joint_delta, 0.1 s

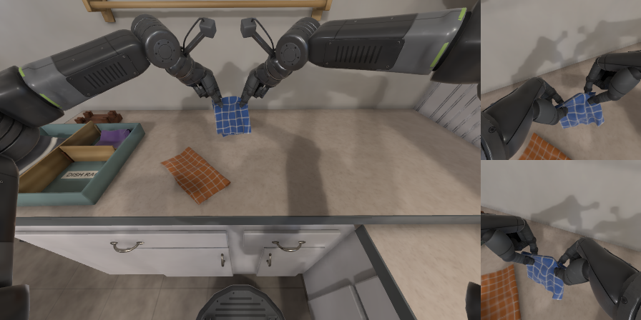R joints 129 23 -118 84 107 -41 69, 583 -11 216, 0 49 -87, 100 1 0, 0, tips 16 40 124, 16 55 125, 7 45 62, -10 43 56, -22 42 50. L joints 110 34 -87 86 86 -63 65, 583 61 216, 0 -44 -90, -100 0 0, 0, tips 17 -40 124, 16 -56 125, 7 -45 63, -10 -43 56, -22 -42 51. Torso joints 306. Base. Head 0 42. Camera 92 -5 435, 72 0 -69, 0 -100 0

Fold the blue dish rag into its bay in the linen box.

R500497500498500499501500t501508497i501493497m500500500r500499501l501500500 L499503501501501501498500t500494498i501508497m500500500r500500500l500500500 B500525500
